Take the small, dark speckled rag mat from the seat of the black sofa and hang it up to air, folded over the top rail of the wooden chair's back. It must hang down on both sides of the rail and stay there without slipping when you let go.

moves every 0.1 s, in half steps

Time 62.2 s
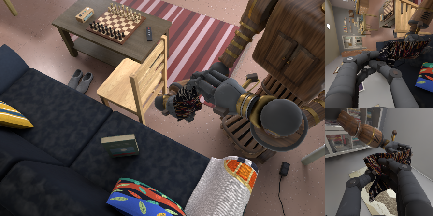C560 R520672348542433439461426555001t500492644i523508646m500511646r477508646e566721432 L521629342438542566530591470000t500486637i523492642m500474646r477488643e596677328

R489492521517518511500 L515532490
R484490525519520512500 L518540487498498501500
R478490527522522513500 L518554480498496501500
R477492528524524512500 L517564477500496500500
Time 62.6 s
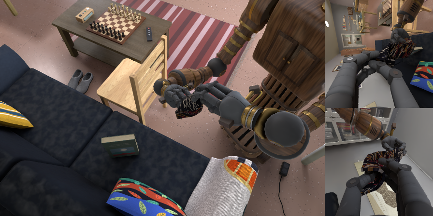C560 R517670353537448423477415547001t500492644i523508646m500511646r477508646e565724441 L525640339436543564530590470000t500486637i523492642m500474647r477488643e601685327

R480490527523524510500 L520568475500496500500
R483488523524524508500 L524568474500496500500
R483486523524524508500 L525566476500496500500
R483488523524524506500 L523564476
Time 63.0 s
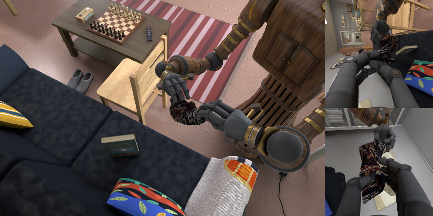C560 R512668358524466409490406533001t500492644i523508646m500510646r477508646e563726453 L530655333434542562531591471000t500487637i523492642m500475646r477488643e610698325

R485488523526524505500 L520558480500496500500
R486488520524522506500 L517546483
R488488519521520505500 L514536486
R490490514516516502500 L509526490
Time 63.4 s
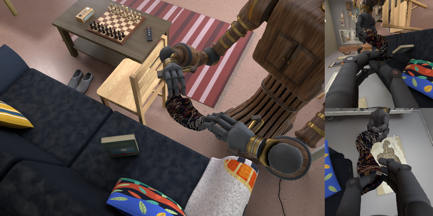C560 R509666363509483402498402517001t500492644i523508646m500510646r477508646e560725461 L533665329433542561531591472000t500486637i523492642m500474646r477488643e618706324

R493494509510510503500 L506516493499498498500
R498498505504506500500 L503508497
R501498502 L500502500500500500500
R500498500500500500500
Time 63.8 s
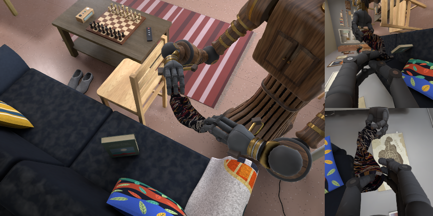C560 R508666363506486401499401514001t500492644i523508646m500510646r477508646e559725463 L534666329432543560532590472000t500486637i523492642m500474647r477488643e620707323

hold
R500500500
hold
Lt500494495i500498501m500514496r500499500
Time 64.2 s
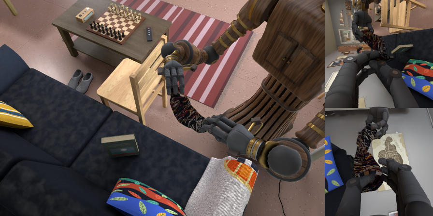C560 R508666364506486401499401514001t500492644i523508646m500510646r477508646e559725463 L534666329433543560532590472000t500487637i523492642m500475646r477488643e620707324

R501498502 Lt500512504i500489503m500506498r500491502
R501500497 Lt500535509i500477505m500495500r500481504
Lt500544508i500477504m500490500r500478504
Lt500543505i500481502m500488501
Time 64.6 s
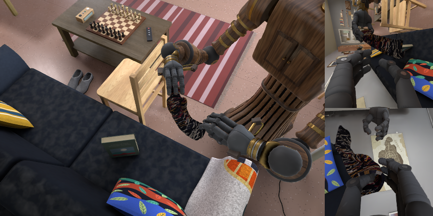C560 R508666363506486401499401514001t500492644i523508646m500510646r477508646e559725463 L534666329432543560532590472028t500516645i523472647m500470646r477470647e620707323

Lt500527501
Lt500517500
Lt500506498
R499500503 Lt500502499
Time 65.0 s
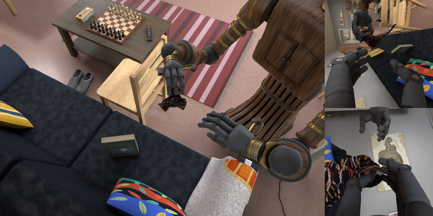C560 R508666363506486401499401514001t500492644i523508646m500510646r477508646e559725463 L534666328432543560532590472055t500537646i523465647m500465647r477465647e620707323

Li500499500
hold
hold
L505498496
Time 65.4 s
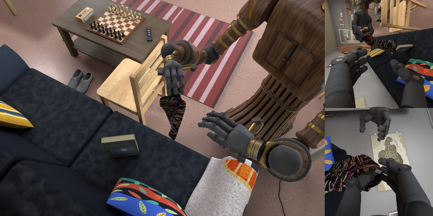C560 R508666364506486401499401514001t500492644i523508646m500510646r477508646e559725463 L534666329432543560532590472055t500537645i523465647m500465647r477465647e620707323

L512500487501498502500
R501500502500502500500 L523500472
R500504506503504501500 L540502453503496503500
R502510512504510500500 L552500440504494505500
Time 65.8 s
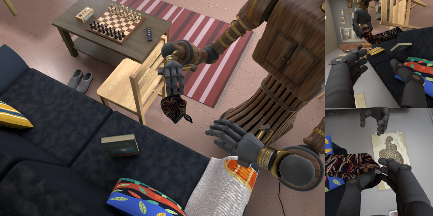C560 R508667364504487401500401513001t500492644i523508646m500510646r477508646e559725464 L541667320430540559531591474055t500537645i523465647m500464647r477465647e627708317

R500518522508516499500 L551500438504496505500
R491528531510522498500 L541502446503498503500
R487536539512528498500 L526502462503498501500
R489540543514532497500 L516500479501498502500
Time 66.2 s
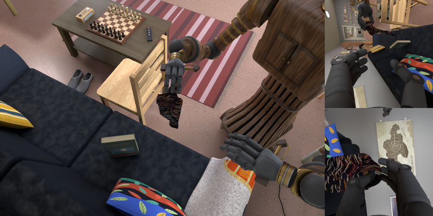C560 R505674372485496401500400505001t500492644i523508646m500510646r477508646e564727475 L548667310428538558529593476055t500537645i523465647m500464647r477465647e641706306

R491540544516534496500 L508500493
R490542547514534497500 L504500499
R489546551513534495500
R489550556511534496500
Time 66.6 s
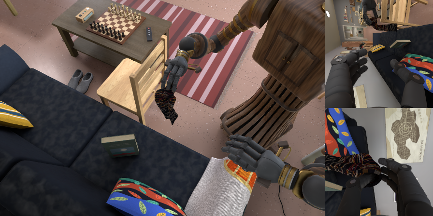C560 R502684383460507408496400495001t500492644i523508646m500510646r477508646e571729488 L549667309428538558529593476055t500537645i523465647m500464647r477465647e643706305

R488550558511536494500
R489550560510536492500
R487552563508536493500
R486554563508536493500
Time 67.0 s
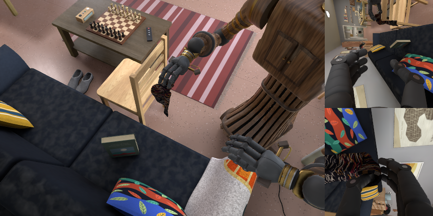C560 R499696396438515423489401490001t500492644i523508646m500510646r477508646e580728500 L549667309428538558529593476055t500537645i523465647m500464647r477465647e643706305

R485552561508536493500
R487552561510536492500
R487552561510536492500
R487548563508536493500
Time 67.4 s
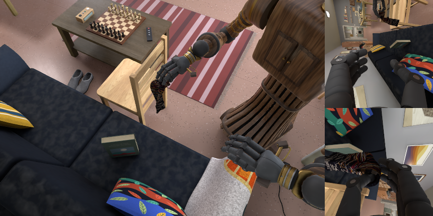C560 R496708411421524443480403488001t500491644i523508646m500510646r477508646e589728505 L549667310428538558529593476055t500537645i523465647m500464647r477465647e643706305

R489542562508538493500
R491532555506538493500
R493516550504536494500
R498500550503536497500
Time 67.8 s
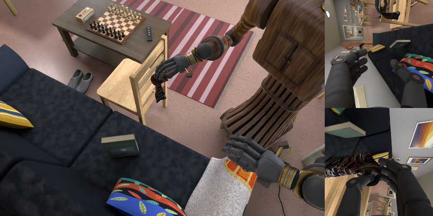C560 R493713423410529468472404491001t500491644i523508646m500510646r477508646e597731502 L549667309428538558529593476055t500537645i523465647m500464647r477465647e643706305

R501490549501538497500
R503484548501538497500
R503482548501538497500
R503484548499538498500
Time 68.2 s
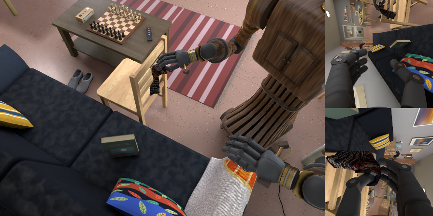C560 R494710435405531494469405499001t500491644i523508646m500510646r477508646e602735491 L549667309428538558529593476055t500537645i523465647m500464647r477465647e643706305

R503484548499538498500
R503482546501538497500
R501482547501538497500
R501484547501538497500
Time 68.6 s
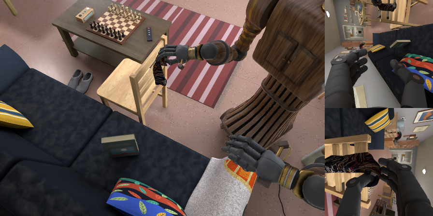C560 R494707446408533521468406508001t500491644i523508646m500510646r477508646e602738480 L549667309428538558529593476055t500537645i523465647m500464647r477465647e643706305

R501484547501538497500
R501486542499534498500
R501488536500528500500
R500488528502522499500
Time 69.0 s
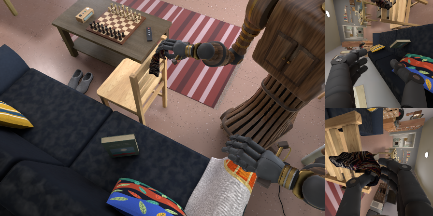C560 R495704455416534542470406516001t500491644i523508646m500510646r477508646e597738473 L549667309427538558529593476055t500537645i523465647m500464647r477465647e644706305

R501490519500516500500 L503498501
R500496511500510500500
R500498504 L496500501
R499500503
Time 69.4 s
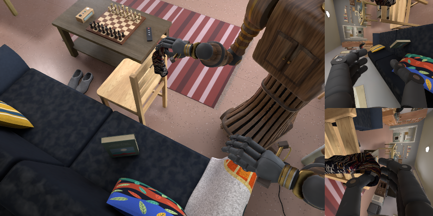C560 R495703457419534547471406517001t500491644i523508646m500510646r477508646e594738472 L549667309428538558529593476055t500537645i523465647m500464647r477465647e643706305

hold
hold
hold
R501498497 L501500497
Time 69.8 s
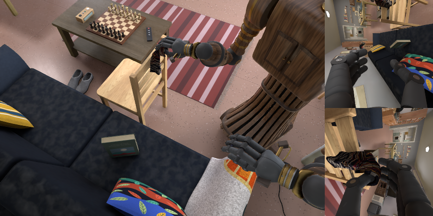C560 R495703457419534547471406517001t500491644i523508646m500510646r477508646e594737472 L549667310428538558529593476055t500537645i523465647m500464647r477465647e643706305

L503500497
L504500499
hold
hold
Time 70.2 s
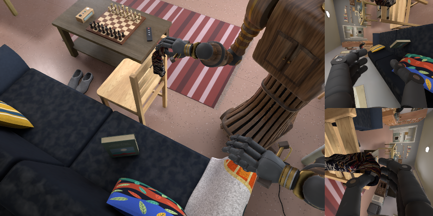C560 R495703457418534547471406517001t500491644i523508646m500510646r477508646e594738472 L549667309428538558529593476055t500537645i523465647m500464647r477465647e644706305

hold
hold
hold
R501500502
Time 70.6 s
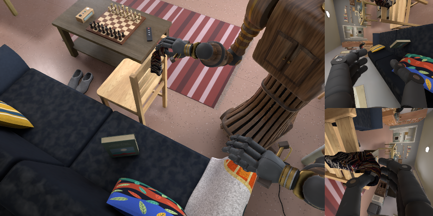C560 R495703457418534547471406517001t500491644i523508646m500510646r477508646e594738472 L549667309428538558529593476055t500537645i523465647m500464647r477465647e644706305

hold
hold
hold
hold
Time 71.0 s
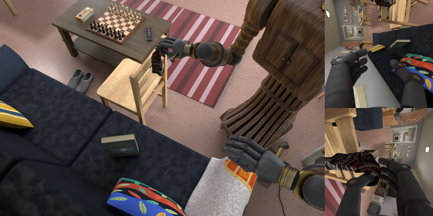C560 R495703457419534547471406517001t500491644i523508646m500510646r477508646e594738472 L549667309428538558529593476055t500537645i523465647m500464647r477465647e644706305

hold
hold
hold
R499500496
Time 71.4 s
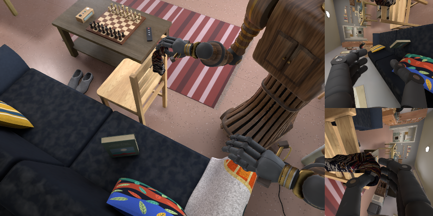C560 R495703457419534547471406517001t500491644i523508646m500510646r477508646e594738472 L549667309428538558529593476055t500537645i523465647m500464647r477465647e644706305

hold
hold
hold
hold
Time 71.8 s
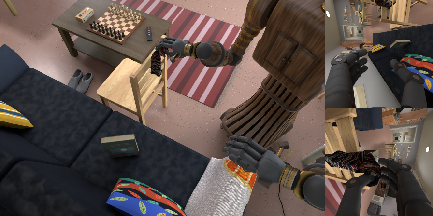C560 R495703457418534547471406517001t500491644i523508646m500510646r477508646e594738472 L549667309427538558529593476055t500537645i523465647m500464647r477465647e644706305

hold
L499500503
hold
hold
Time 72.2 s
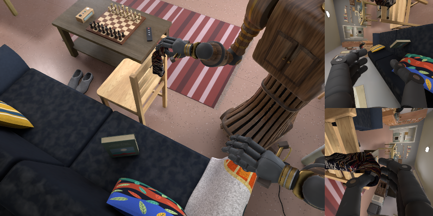C560 R495703457418534547471406517001t500491644i523508646m500510646r477508646e594738472 L549667309428538558529593476055t500537645i523465647m500464647r477465647e644706305

hold
hold
hold
R503498501
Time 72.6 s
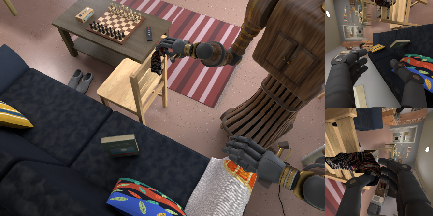C560 R495703457418534547471406517001t500491644i523508646m500510646r477508646e594738472 L550667309427538558529593476055t500537645i523465647m500464647r477465647e644706305

hold
L498500501
hold
hold
